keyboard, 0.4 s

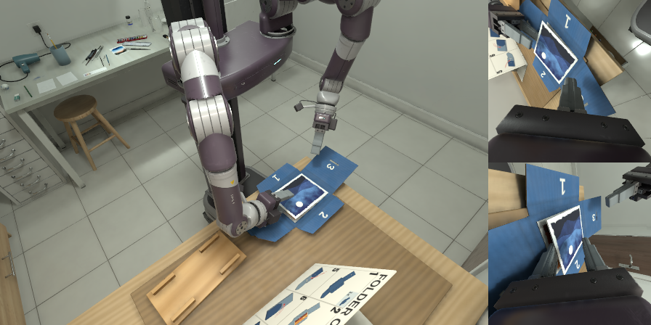R 72 728 491, 66 49 57, 37 -87 32, 48. L 191 687 662, -24 74 -62, 28 67 69, 0. Base. Camera 1558, -6 74 67, 100 7 0

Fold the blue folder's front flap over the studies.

R> a10 s10
